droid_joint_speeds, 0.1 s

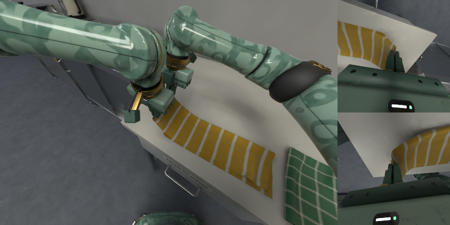R joints 106 13 -75 83 137 -121 -37, 540 -3 904, -11 15 -98, -51 -86 -8, 3. L joints 130 23 -101 117 125 -92 90, 463 41 905, 18 -4 -98, 51 86 6, 2. Torso joints 167. Base. Head 0 50. Camera 225 0 1193, 64 0 -77, 0 -100 0

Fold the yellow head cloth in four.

[0.11, 0.33, 0.07, 0.39, 0.19, 0.03, 0.14, 0.97, 0.31, -0.37, 0.03, -0.15, 0.36, -0.17, 0.17, 0.97, 0.000, 0.000, 0.000, 0.00, 0.00, 0.00]
